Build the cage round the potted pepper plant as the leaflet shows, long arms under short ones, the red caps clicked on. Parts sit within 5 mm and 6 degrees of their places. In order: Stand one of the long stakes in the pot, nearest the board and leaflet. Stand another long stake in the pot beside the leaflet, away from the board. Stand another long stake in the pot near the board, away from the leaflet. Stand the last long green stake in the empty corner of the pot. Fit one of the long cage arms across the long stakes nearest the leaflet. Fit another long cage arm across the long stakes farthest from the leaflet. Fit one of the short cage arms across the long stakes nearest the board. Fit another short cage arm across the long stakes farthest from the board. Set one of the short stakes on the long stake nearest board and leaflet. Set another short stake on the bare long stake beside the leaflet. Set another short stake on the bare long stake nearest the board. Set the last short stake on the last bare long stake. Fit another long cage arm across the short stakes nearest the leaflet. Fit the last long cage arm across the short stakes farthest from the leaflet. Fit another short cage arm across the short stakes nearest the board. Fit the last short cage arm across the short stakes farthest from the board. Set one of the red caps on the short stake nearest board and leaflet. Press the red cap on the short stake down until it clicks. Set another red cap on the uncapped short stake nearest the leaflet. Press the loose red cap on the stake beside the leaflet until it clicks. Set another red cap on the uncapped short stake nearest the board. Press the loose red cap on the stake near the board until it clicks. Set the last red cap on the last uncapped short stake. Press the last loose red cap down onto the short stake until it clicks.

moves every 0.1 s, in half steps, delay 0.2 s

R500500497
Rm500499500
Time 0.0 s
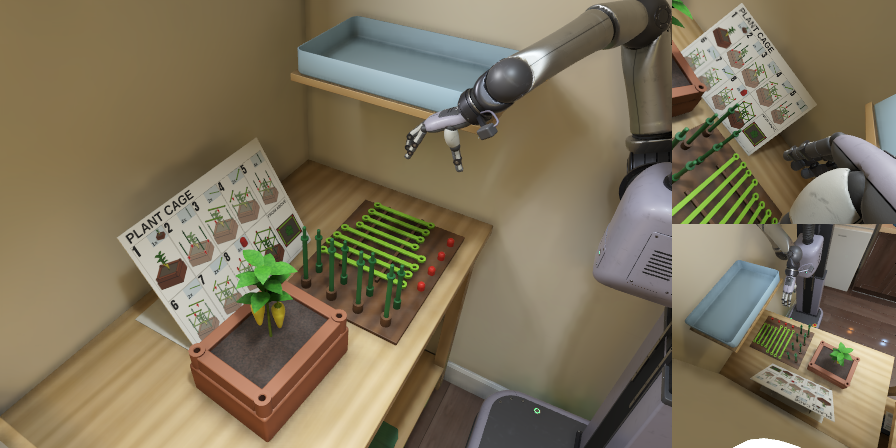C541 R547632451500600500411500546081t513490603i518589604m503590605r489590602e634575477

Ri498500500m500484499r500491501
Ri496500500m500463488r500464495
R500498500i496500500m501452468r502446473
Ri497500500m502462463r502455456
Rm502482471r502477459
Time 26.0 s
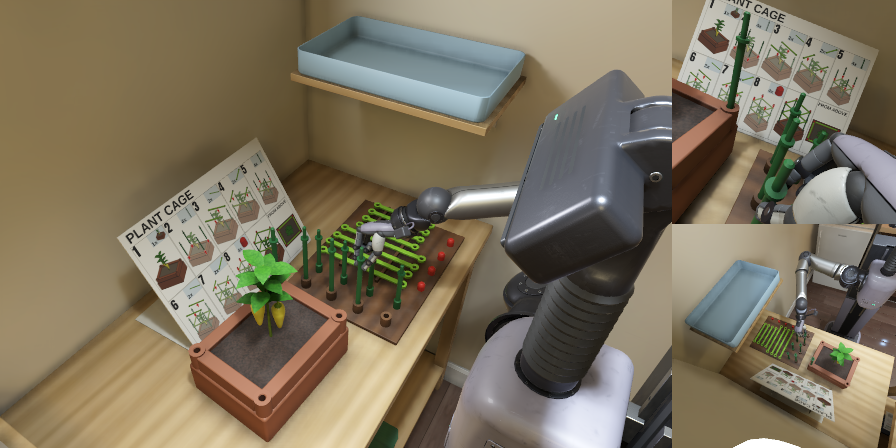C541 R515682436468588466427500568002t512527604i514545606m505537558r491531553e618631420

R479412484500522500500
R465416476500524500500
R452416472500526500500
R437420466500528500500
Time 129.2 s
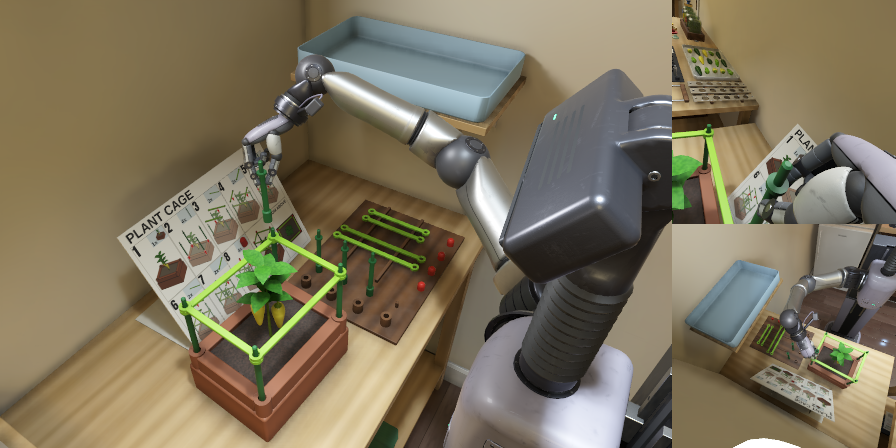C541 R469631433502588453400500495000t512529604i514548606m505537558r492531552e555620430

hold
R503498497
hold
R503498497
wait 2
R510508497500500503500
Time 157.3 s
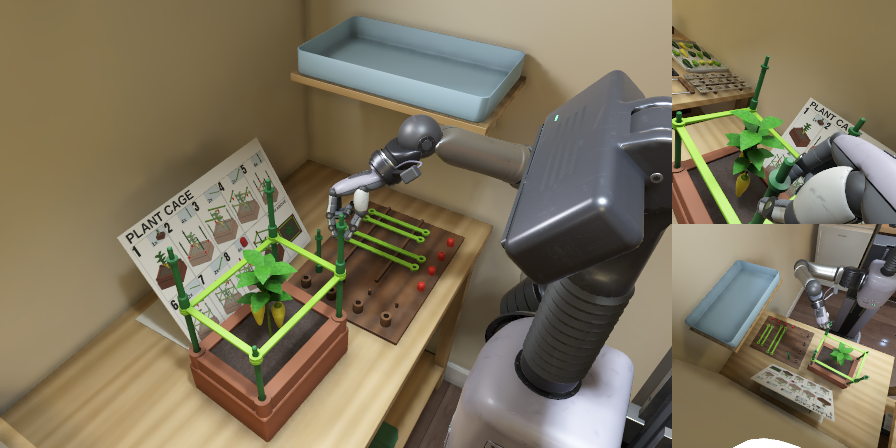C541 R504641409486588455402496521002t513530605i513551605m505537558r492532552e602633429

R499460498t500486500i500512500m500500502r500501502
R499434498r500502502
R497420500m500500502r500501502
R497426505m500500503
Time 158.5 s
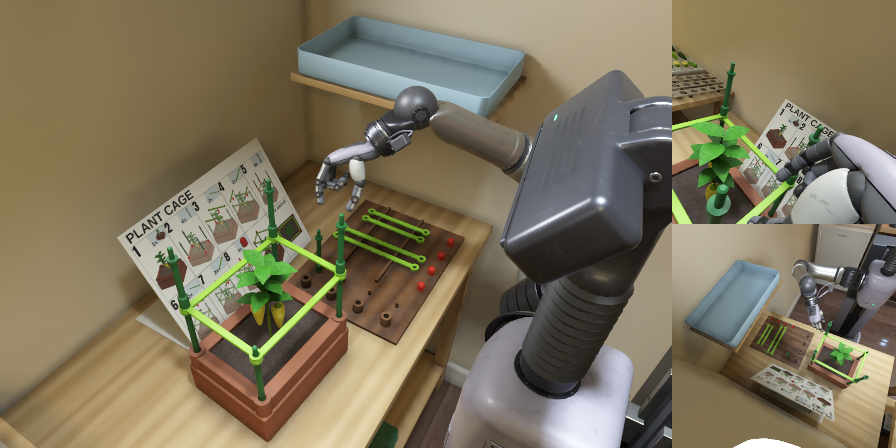C541 R501635420482588456405496532024t513514605i513565605m505537562r492534555e599630431

R483610568500546497500
R483610568500544497500
R482606574499532498500
R482602579499520498500
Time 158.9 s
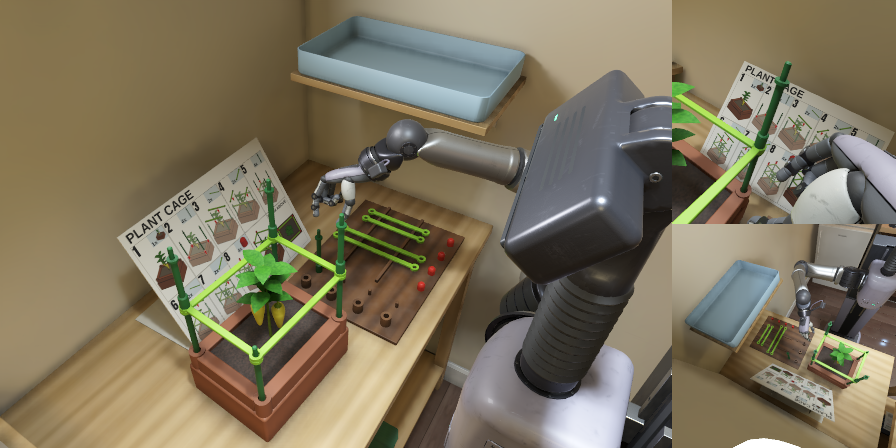C541 R498653433473588461417499556024t513514605i513565605m505537562r492534555e602634430

R482592589
R484580598
R484566601
R487554595e457508514
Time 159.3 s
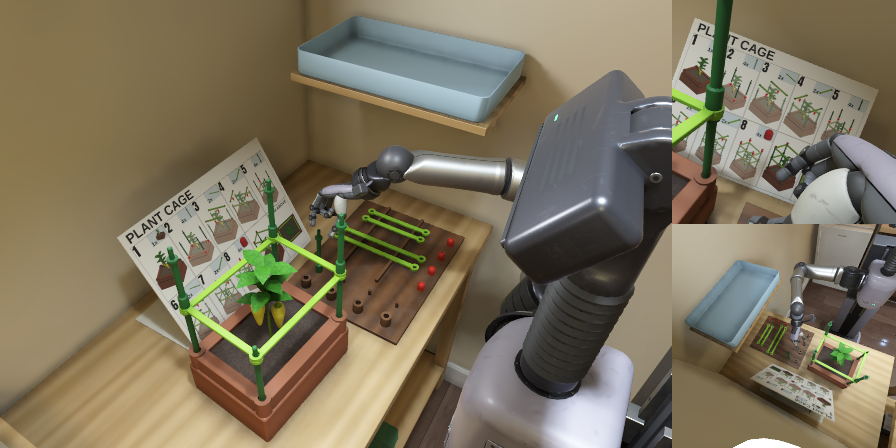C541 R494673448469588464426501567024t513514605i513565605m505537562r492534555e598636431

R489550576e463510512
R493544552e474512509
R496532527e483508504
hold
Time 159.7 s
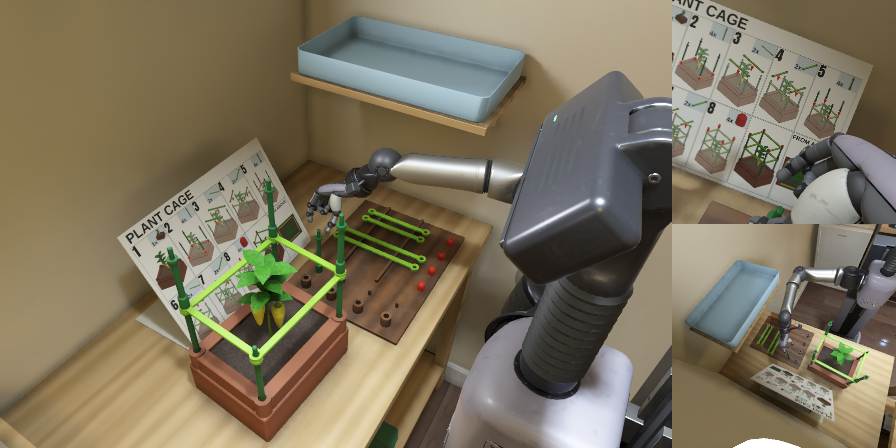C541 R493681462469588464426501567024t513514605i513565605m505537562r492534555e593636433

hold
hold
hold
hold
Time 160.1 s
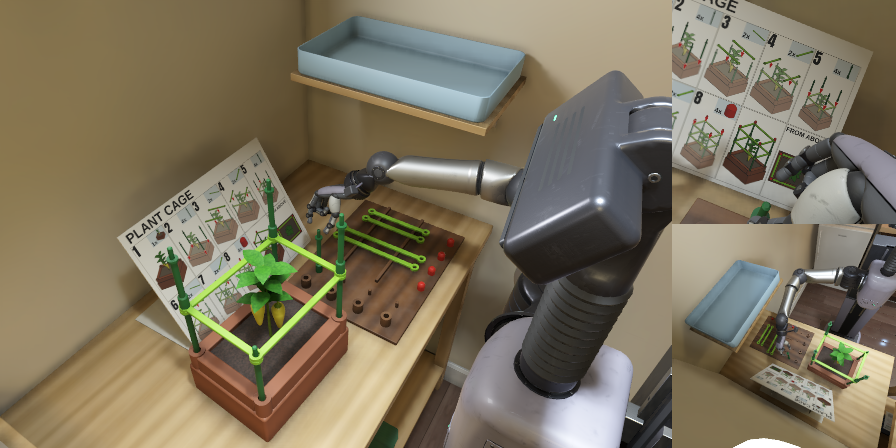C541 R492686466468588465426500567024t513514605i513565605m505537562r492534555e590637433

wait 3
R500524497t500505500i500495500
R500550497501500502500
R500568497t500505500i500495500
R500564497t500505500i500494500
R500548497i500495500
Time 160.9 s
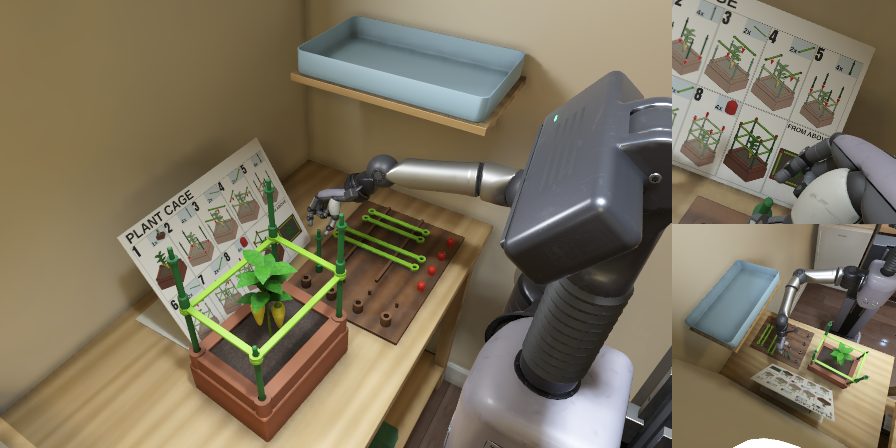C541 R492691466468588465426500567018t513518605i513561605m505537562r492534555e590639433

R500530497t499504500i500494500
Rt499504500i500494500
Rt499504500i500494500
Rt500504500i500494500
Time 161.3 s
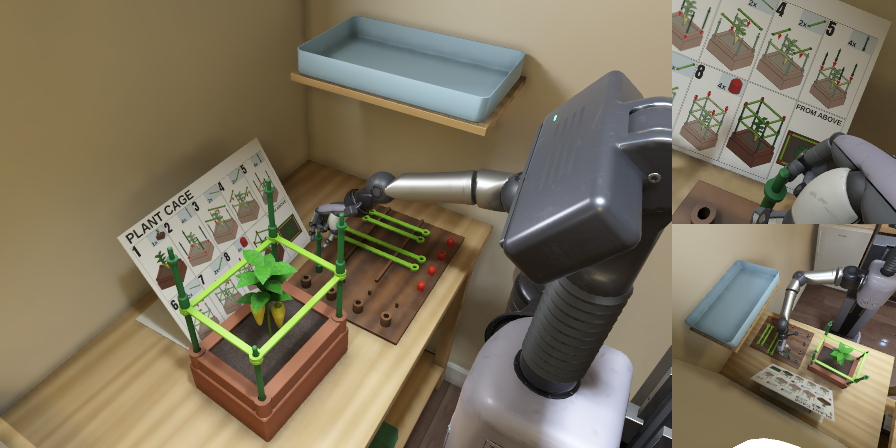C541 R492698466468588465426500567012t513522605i513556606m505537562r492534555e588640434

Rt500505500i501494500
Rt500505500i501494500
Rt500505500i501494500
Rt501503499i501496498
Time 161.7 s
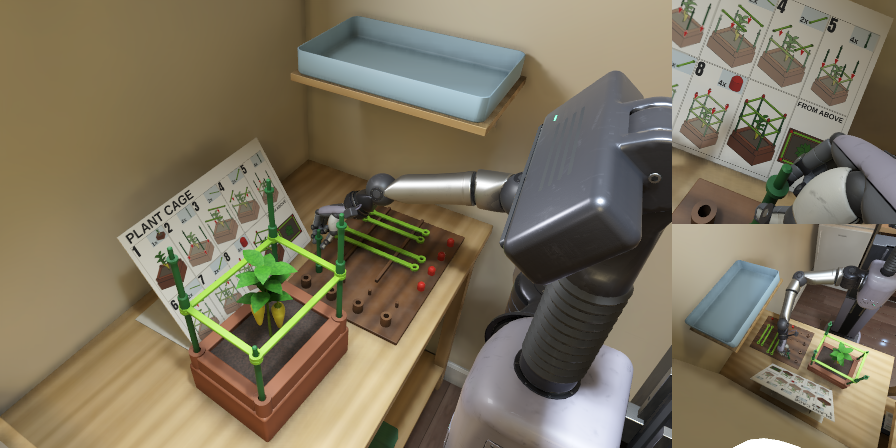C541 R492699466468588465426500567004t513526605i513549606m505537562r492534555e588640434

Rt501507497i501492496m500500498r500500498
Rt501509497i501491496m500500497
Rt501511497i501490497r500500497
Rr500498499
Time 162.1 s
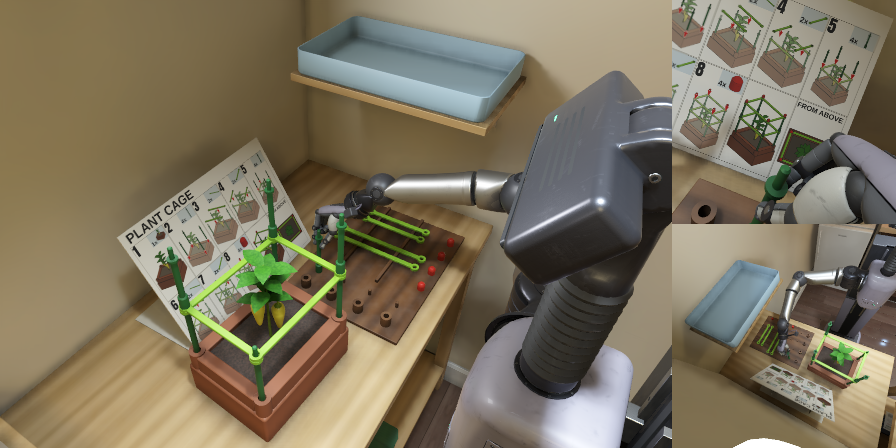C541 R492699466468588465426500567002t513527605i514547605m505537562r492534554e588640434

hold
Rt501509497r500498499
Rr500498500
hold
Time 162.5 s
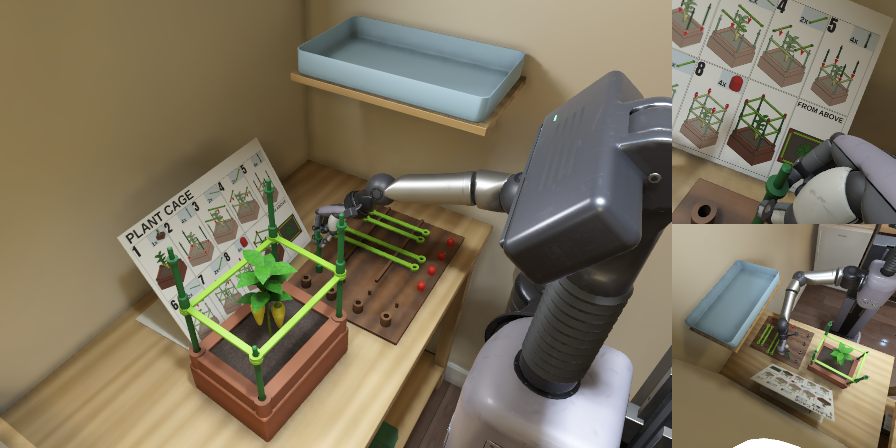C541 R492699466468588465426500567001t512528605i513547606m505537559r492532553e588640434

hold
hold
hold
hold
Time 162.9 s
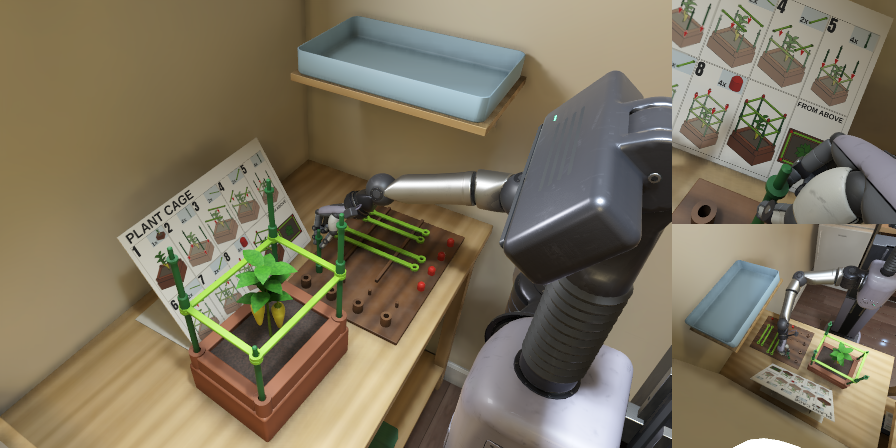C541 R492699466468588465426500567001t512528604i513546606m505537559r492531553e588640434

hold
R499478498
R500454497
R501426486
R506414469
R509412438
R515418411
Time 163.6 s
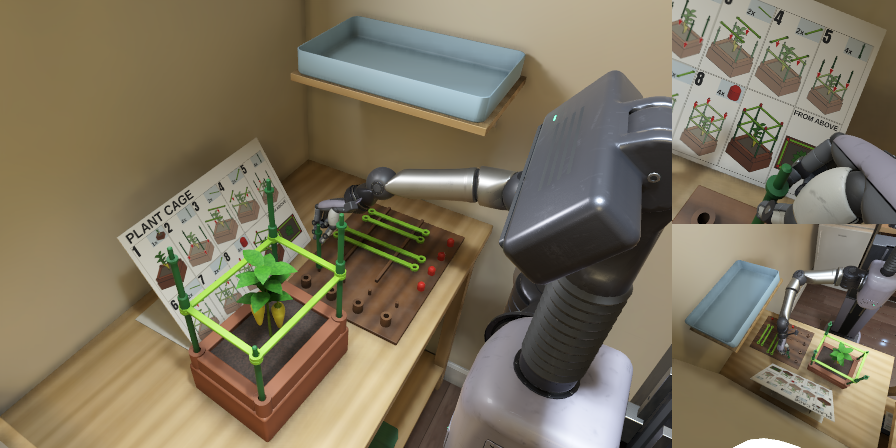C541 R492691465468588465426500567001t512528604i513546606m505537559r492531553e591638433

R520418394
R521414393500498500500
R520402407500496500500
R515392421500492500500
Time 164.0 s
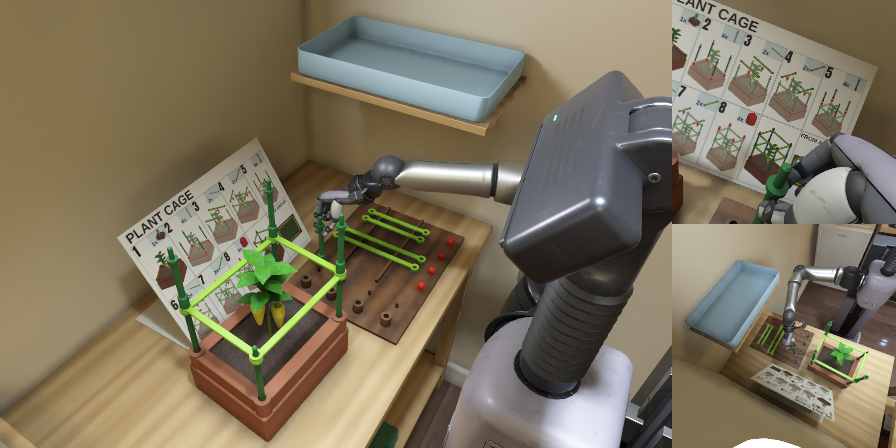C541 R494679453468588465426500568001t512528604i513546606m505537559r492531553e598636431

R510384436499492498500
R504382445499490498500
R500380446499490498500
R497378443500490500500
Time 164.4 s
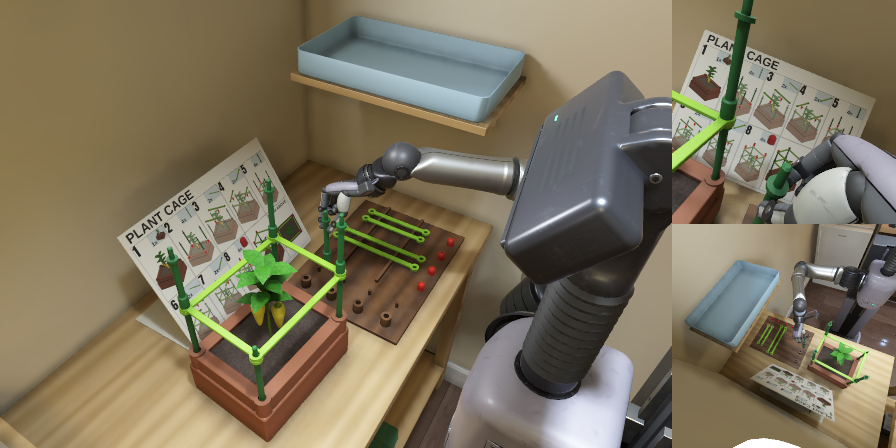C541 R497659438469588465424499565001t512528604i513546606m505537559r492531553e602634429

R491382435500490500500
R487388430500492500500e458468511
R484402426500492500500
R481414423500492500500
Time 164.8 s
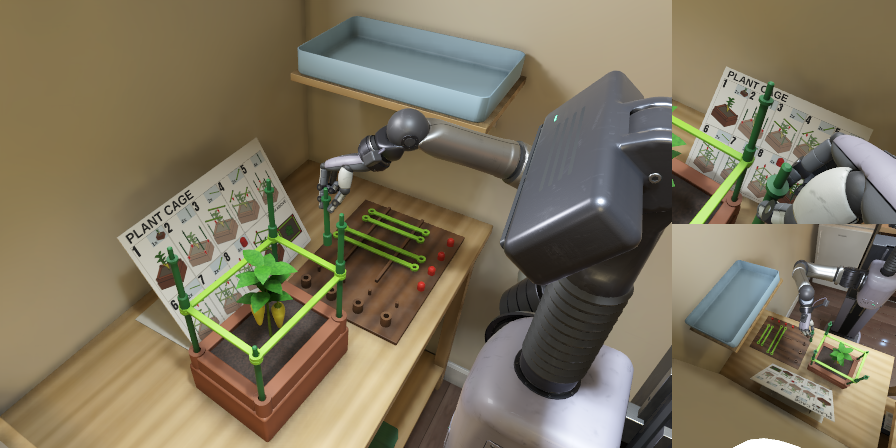C541 R497642430471588463421500561001t512528604i513546606m505537559r492531553e599631430

R478424415500492500500
R472430405500492500500
R462442392500490500500
R451454383500490500500
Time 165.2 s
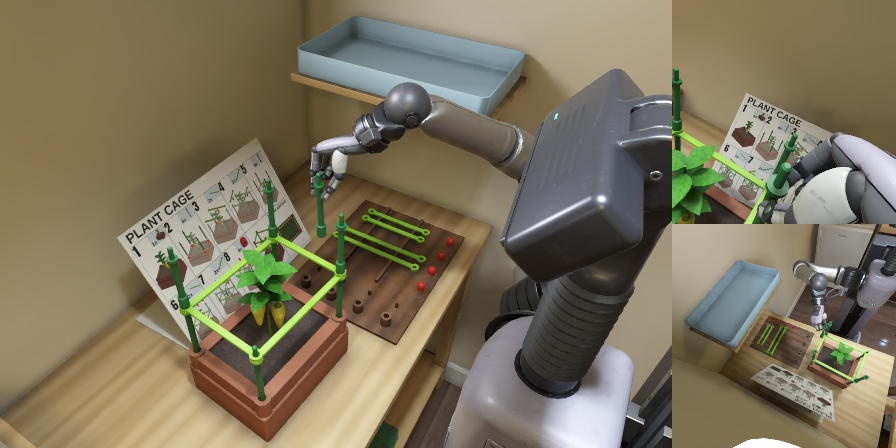C541 R493625415473588462418500557001t512528604i513546606m505537559r492531553e588622432

R445474378500490500500
R439492374500492500500e413456485
R436512377500492500500e411464482
R436526380500490500500e410470478
